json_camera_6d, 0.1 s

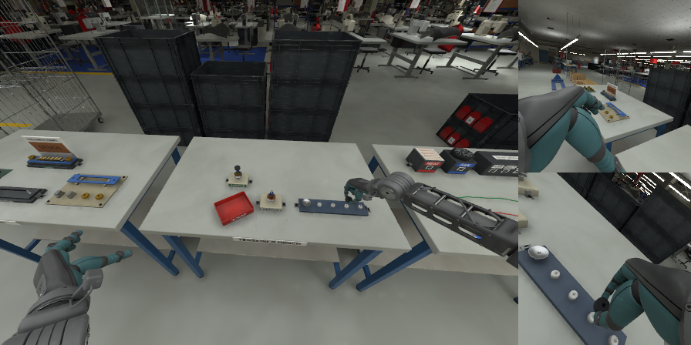R 384 111 753, 0 71 71, -22 -69 69, 12, tips 15 28 124, 15 65 125, 7 44 66, -10 41 59. L -357 165 398, -5 -4 100, 93 37 6, 96, tips 15 12 123, 21 -106 124, 4 -106 125, -13 -107 122. Base. Head -19 45. Camera 689, 0 -71 -71
{"right": {"position": [0.384, 0.111, 0.753], "rotation": [-0.976, 0.153, -0.152, -0.216, -0.690, 0.691], "gripper": 0.012, "thumb": [0.015, 0.028, 0.124], "index": [0.015, 0.065, 0.125], "middle": [0.007, 0.044, 0.066], "ring": [-0.010, 0.041, 0.059]}, "left": {"position": [-0.357, 0.165, 0.398], "rotation": [0.369, -0.929, -0.017, 0.928, 0.368, 0.059], "gripper": 0.096, "thumb": [0.015, 0.012, 0.123], "index": [0.021, -0.106, 0.124], "middle": [0.004, -0.106, 0.125], "ring": [-0.013, -0.107, 0.122]}, "base": [0.000, 0.000, 0.000], "head": [-0.330, 0.785]}

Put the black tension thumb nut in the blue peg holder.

{"right": {"position": [0.391, 0.124, 0.766], "rotation": [-0.977, 0.152, -0.150, -0.214, -0.691, 0.691], "gripper": 0.000, "thumb": [0.016, 0.033, 0.123], "index": [0.016, 0.060, 0.125], "middle": [0.007, 0.044, 0.066], "ring": [-0.010, 0.041, 0.059]}, "left": {"position": [-0.357, 0.165, 0.398], "rotation": [0.369, -0.929, -0.017, 0.928, 0.368, 0.060], "gripper": 0.096, "thumb": [0.015, 0.012, 0.123], "index": [0.021, -0.106, 0.124], "middle": [0.004, -0.106, 0.125], "ring": [-0.013, -0.107, 0.122]}, "base": [0.000, 0.000, 0.000], "head": [-0.328, 0.786]}
